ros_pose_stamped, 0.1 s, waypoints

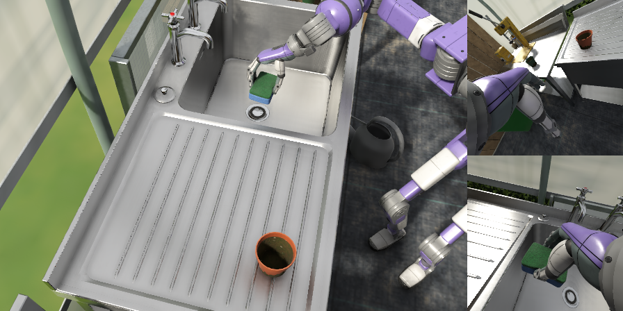R 513 -462 350, 35 21 -91, 64 -77 7, 52, tips 16 12 125, 21 80 125, 4 80 126, -13 76 122. L 435 285 497, 0 0 -100, -100 0 0, 96, tips 15 12 123, 21 -106 124, 4 -106 125, -13 -107 122. Camera 1058 264 1283, -30 -49 -82, -86 52 1
right_pose: {position: {x: 0.5131, y: -0.4616, z: 0.3498}, orientation: {x: -0.917, y: -0.338, z: -0.207, w: 0.038}}
right_gripper: {position: 0.0524}
right_thumb: {thumb_x: 0.0161, thumb_y: 0.0123, thumb_z: 0.1250}
right_index: {index_x: 0.0209, index_y: 0.0800, index_z: 0.1255}
right_middle: {middle_x: 0.0040, middle_y: 0.0796, middle_z: 0.1255}
right_ring: {ring_x: -0.0129, ring_y: 0.0760, ring_z: 0.1223}
left_pose: {position: {x: 0.4353, y: 0.2849, z: 0.4972}, orientation: {x: 0.707, y: -0.707, z: 0.000, w: 0.000}}
left_gripper: {position: 0.0960}
left_thumb: {thumb_x: 0.0150, thumb_y: 0.0120, thumb_z: 0.1231}
left_index: {index_x: 0.0211, index_y: -0.1056, index_z: 0.1242}
left_middle: {middle_x: 0.0040, middle_y: -0.1062, middle_z: 0.1253}
left_ring: {ring_x: -0.0126, ring_y: -0.1069, ring_z: 0.1215}

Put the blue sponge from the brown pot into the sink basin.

right_pose: {position: {x: 0.5118, y: -0.5124, z: 0.2360}, orientation: {x: -0.918, y: -0.335, z: -0.207, w: 0.038}}
right_gripper: {position: 0.0365}
right_thumb: {thumb_x: 0.0156, thumb_y: 0.0163, thumb_z: 0.1248}
right_index: {index_x: 0.0209, index_y: 0.0771, index_z: 0.1251}
right_middle: {middle_x: 0.0040, middle_y: 0.0790, middle_z: 0.1249}
right_ring: {ring_x: -0.0127, ring_y: 0.0746, ring_z: 0.1219}
left_pose: {position: {x: 0.4355, y: 0.2847, z: 0.4972}, orientation: {x: 0.707, y: -0.707, z: 0.000, w: 0.000}}
